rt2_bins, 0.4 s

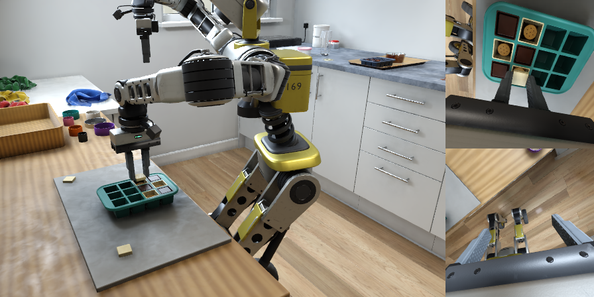R 353 -196 297, 0 0 -100, 0 -100 0, 110. L 378 226 68, 0 0 -100, 93 38 0, 26. Base. Camera 298 1092 480, -14 -91 -38, -99 16 -1

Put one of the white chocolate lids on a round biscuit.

0 128 128 128 128 128 128 0 128 128 126 129 128 127 201 128 128 128
